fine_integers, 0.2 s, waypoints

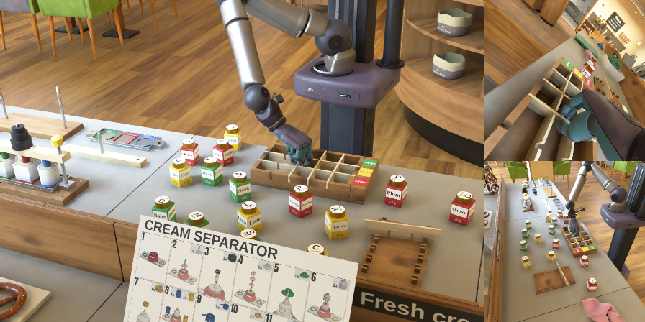R 381 40 39, 2 6 -100, -13 99 5, 0, tips 15 38 124, 23 54 125, 7 54 126, -10 43 56, -22 42 51. Base. Camera 1737 701 881, -74 -47 -48, -51 86 -5
38082,4023,3891,-2054,31091,860,39,1466,3835,12429,2332,5385,12515,667,5362,12562,-1033,4265,5611,-2211,4204,5085,0,0,0

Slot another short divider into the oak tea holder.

38078,4025,4137,-2051,31094,860,316,1466,3635,12429,2332,5585,12515,567,5562,12562,-1067,4213,5594,-2173,4204,5074,-8,1,0
